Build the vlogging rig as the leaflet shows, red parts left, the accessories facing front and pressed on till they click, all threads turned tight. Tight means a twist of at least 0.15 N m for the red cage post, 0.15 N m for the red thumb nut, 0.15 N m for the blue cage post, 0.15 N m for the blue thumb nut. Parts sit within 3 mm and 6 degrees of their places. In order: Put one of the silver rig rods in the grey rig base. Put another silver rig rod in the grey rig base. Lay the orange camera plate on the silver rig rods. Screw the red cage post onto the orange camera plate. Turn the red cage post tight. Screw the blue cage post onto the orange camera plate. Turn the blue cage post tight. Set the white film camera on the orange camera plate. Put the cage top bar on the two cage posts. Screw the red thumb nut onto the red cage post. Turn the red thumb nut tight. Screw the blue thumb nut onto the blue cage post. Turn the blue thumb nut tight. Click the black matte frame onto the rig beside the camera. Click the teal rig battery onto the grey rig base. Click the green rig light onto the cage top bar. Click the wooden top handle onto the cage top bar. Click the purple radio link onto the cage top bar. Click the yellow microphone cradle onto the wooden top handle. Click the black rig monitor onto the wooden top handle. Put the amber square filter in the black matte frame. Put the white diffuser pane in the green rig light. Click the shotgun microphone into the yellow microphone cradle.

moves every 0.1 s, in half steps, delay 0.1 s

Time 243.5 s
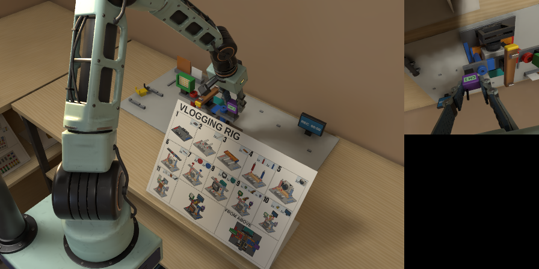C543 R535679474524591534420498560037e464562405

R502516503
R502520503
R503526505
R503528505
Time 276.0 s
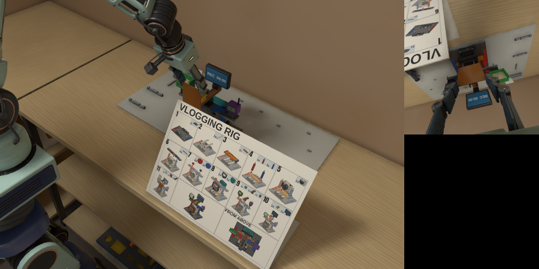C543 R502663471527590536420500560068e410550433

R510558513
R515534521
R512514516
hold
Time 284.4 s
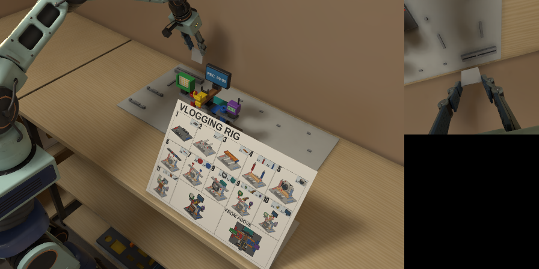C543 R505681562528589537420500560050e421601482

R489424434e471418466
R484438419e467416459
R483454408e466420455
R482468399
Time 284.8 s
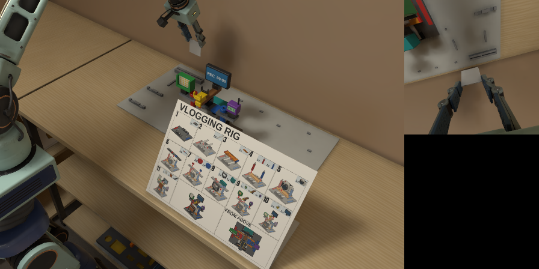C543 R502666547528589537420500560050e414582474

R482476395
R481478397
R483480412
R486486429
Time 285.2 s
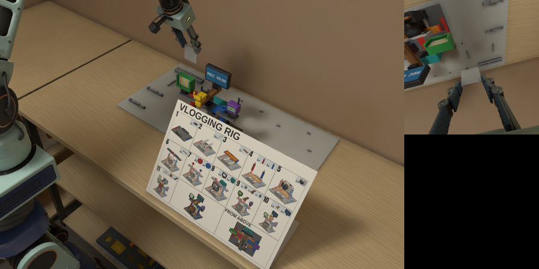C543 R498660525528589537420500560050e409566461

R490488441
R491490445
R491490445e487478470
R491490445
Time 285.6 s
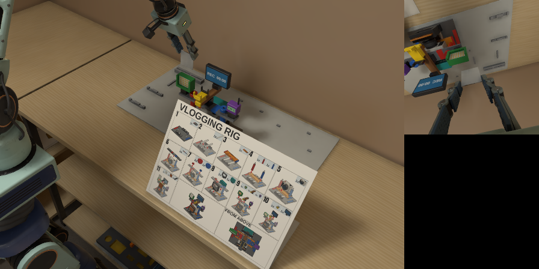C543 R496657512528589537420500560050e406558451

R491496450
R492506456
R494508471
R498504489
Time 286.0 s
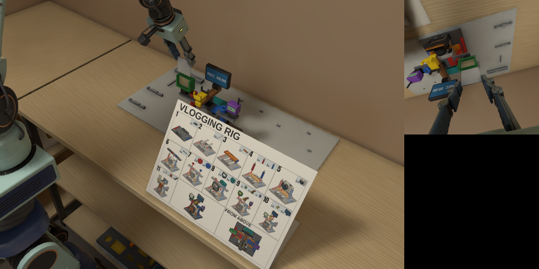C543 R494657501528589537420500560050e404554444

R501502497
hold
hold
R500506500
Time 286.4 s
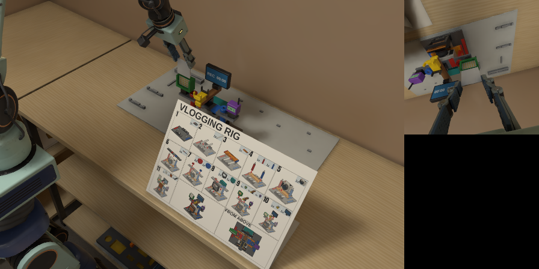C543 R494658501528589536420500560050e404553444

R501514502
R503516501
R500514500
R498512501
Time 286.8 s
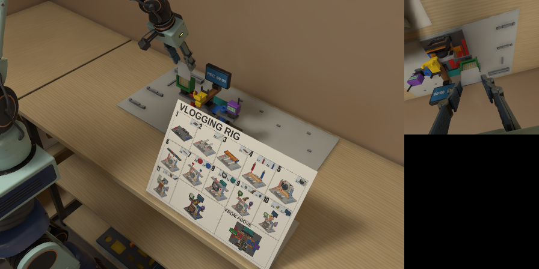C543 R494660501528589536420500560050e405554445

R500510500
R500506500
hold
hold
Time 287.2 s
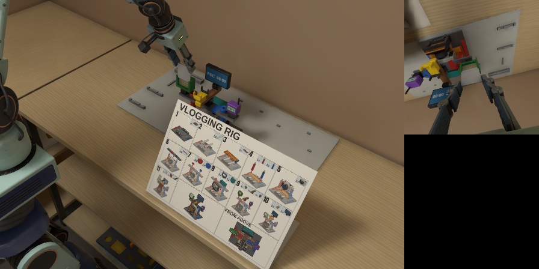C543 R494662501528589536420500560050e406554445

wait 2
R500516500
R500530500
R500536500
R500530500
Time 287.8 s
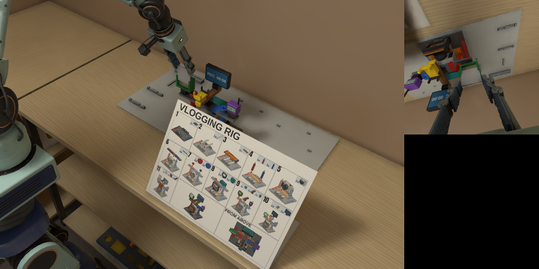C543 R494665501528589536420500560050e407555446

R500518500
R500508500499500498510
hold
hold
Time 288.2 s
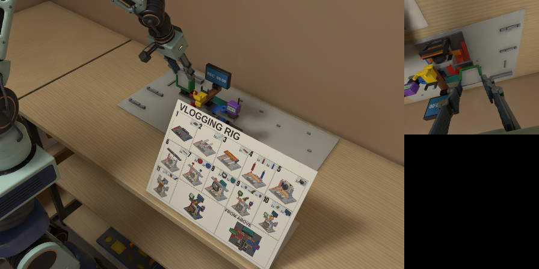C543 R494670501528589536420501560051e409556447

hold
R502496499
R505472497
R511448491498500504500
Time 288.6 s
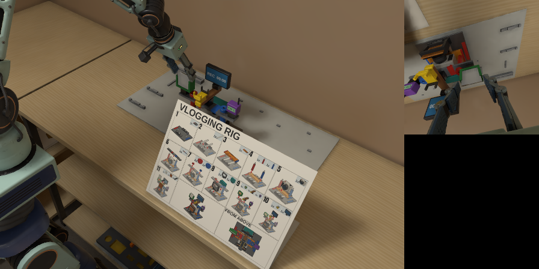C543 R494670501528589536420501560061e409556447

R536446474491500508500e503506510
R562460456485502514473e531526528
R581480445480502517500e559540537
R584492441480500517500e577550536
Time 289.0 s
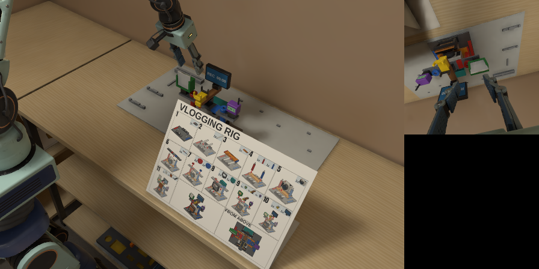C543 R502659495523592530420500560061e410558449

R579498444481500516500
R573502450482500513500
R564504455484500512500
R558504461486502511500
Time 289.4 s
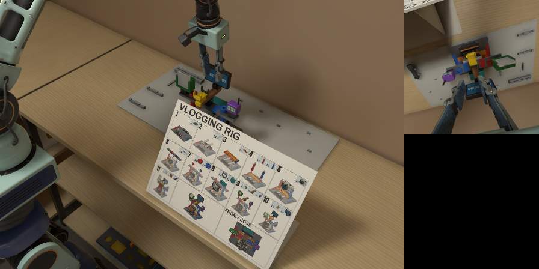C543 R519658483512598515420500560034e427569455

R555504463487502510500
R553506464487500510500
R551512468488500507500
R542516473490500506500
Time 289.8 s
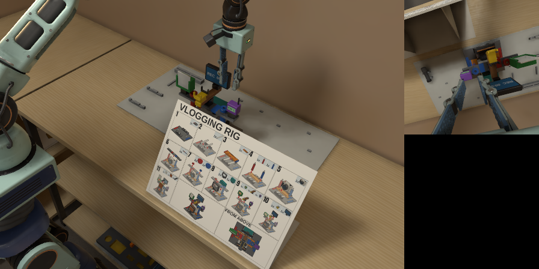C543 R531659475503600504421500561034e444581454

R523510484
hold
hold
hold
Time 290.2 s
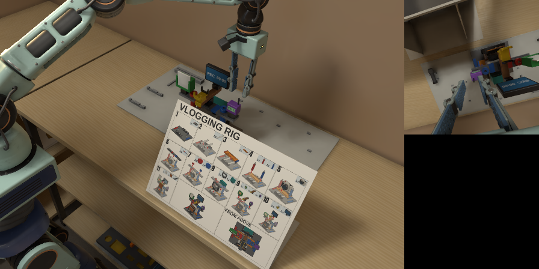C543 R537661470500600500421500561034e452589452

hold
hold
B500499500
B500496500
B500491500
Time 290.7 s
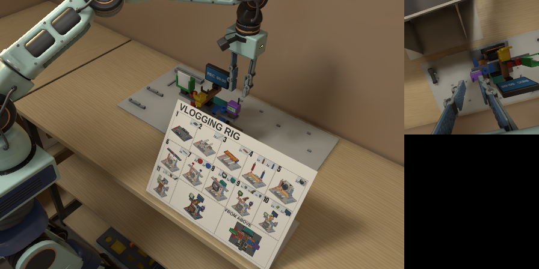C543 R537661471500600500421500561034e451588452

B500485500
B500480500
B500476500
B500473500
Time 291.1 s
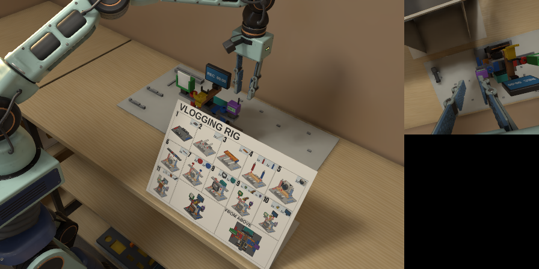C543 R542661467500600500421500561034e456588448

B500470500
B500467500
B500465500
B500464501
